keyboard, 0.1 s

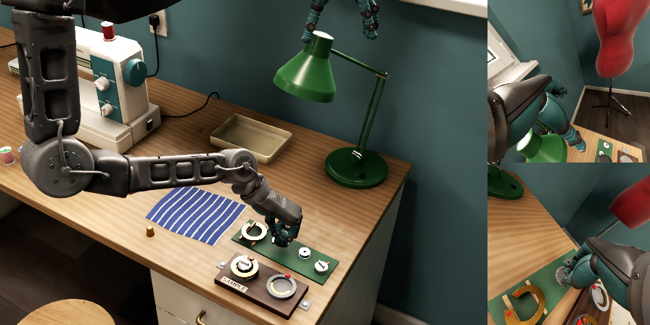R 87 871 843, 0 100 -4, 99 0 -16, 0, tips 15 39 124, 16 55 125, 6 44 66, -10 42 58. L 167 403 881, 4 96 -27, -99 0 -15, 96, tips 15 12 123, 21 -106 124, 4 -106 125, -13 -107 122. Base. Camera 917, 0 62 79, 100 0 0

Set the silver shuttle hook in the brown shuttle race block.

R> r6 s10 k1 e3 middle 0 0 -1
